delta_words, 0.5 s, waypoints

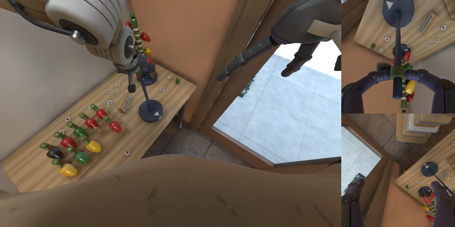R 186 201 199, -1 99 15, -100 0 -9, 126, tips 0 -75 146, 0 74 147. L -118 342 350, -3 84 54, -99 3 -10, 22, tips 0 19 130, 0 -19 130. Base. Camera 1436, 0 89 45, 100 0 0

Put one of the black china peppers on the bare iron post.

R right 0 tipaway 0t500500500i500500500 L down 119 near 1 tipaway 0 close 16t500488494i500519489 B500500500
